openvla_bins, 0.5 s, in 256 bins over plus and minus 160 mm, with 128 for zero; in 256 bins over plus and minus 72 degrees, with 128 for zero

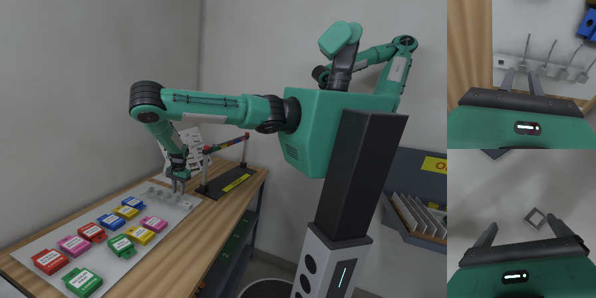R 605 -263 1139, 64 46 62, -73 62 29, 110. L -217 206 1007, -8 95 31, -91 -19 36, 32. Base. Camera 608, 9 -95 -31

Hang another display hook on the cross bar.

128 128 128 128 128 128 255 126 147 136 128 129 129 74 128 128 128
